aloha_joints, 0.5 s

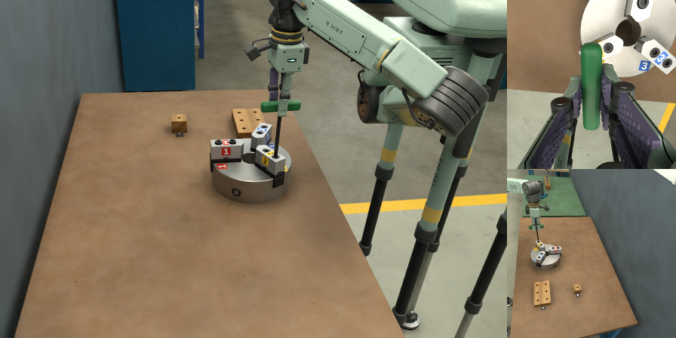R joints -86 112 51 124 48 106 -58, 504 71 1067, 0 0 -100, 10 -100 0, 17. Torso joints 618. Base. Camera 745 1013 1544, -16 -82 -55, -99 16 5
[-1.507, 1.957, 0.886, 2.170, 0.840, 1.848, -1.004, 0.14, 0.618, 0.000, 0.000, 0.000]

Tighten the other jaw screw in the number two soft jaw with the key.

[-1.515, 1.969, 0.892, 2.169, 0.837, 1.834, -2.130, 0.00, 0.618, 0.000, 0.000, 0.000]
